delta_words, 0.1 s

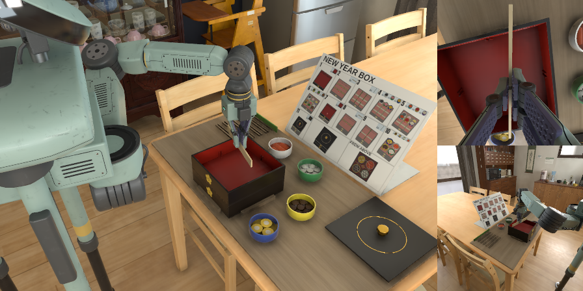R 38 659 896, 0 100 1, 94 -1 33, 3. Base. Camera 1523, -2 60 80, 100 3 0

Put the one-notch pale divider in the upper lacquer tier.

R left 6 down 3 near 29 tipnear 1 cw 1 close 3 B500500500
